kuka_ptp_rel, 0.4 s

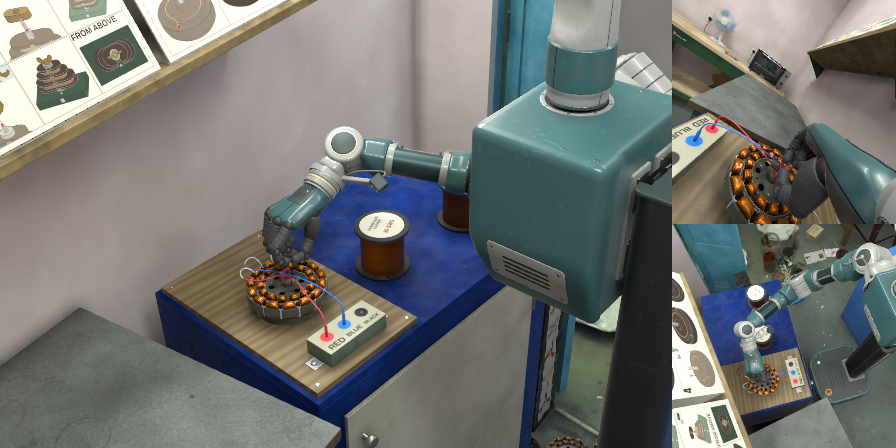R joints 36 22 -38 78 93 -70 -67, 526 39 78, -5 41 -91, 2 91 41, 1, tips 18 35 106, 19 58 108, 6 43 74, -10 41 66, -22 39 59. Torso joints 854. Base. Camera -381 820 969, 59 -58 -56, -73 -68 -5

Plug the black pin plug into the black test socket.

PTP_REL {A1 2.70, A2 -1.77, A3 -0.89, A4 -5.56, A5 2.99, A6 -5.96, A7 0.26}
GRIP(1.0)
SET_thumb({thumb_x -0.1, thumb_y -0.8, thumb_z 1.3})
